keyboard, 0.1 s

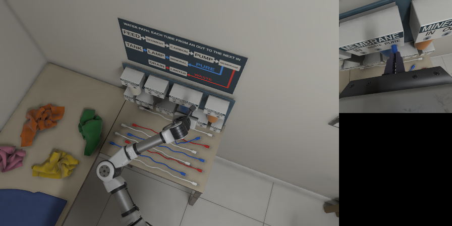R 91 1261 557, 26 69 67, 93 0 -37, 4. Base. Camera 1535, -1 91 40, 100 1 0

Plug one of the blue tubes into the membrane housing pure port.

> a1 s4 z15 B 1 0 0.0
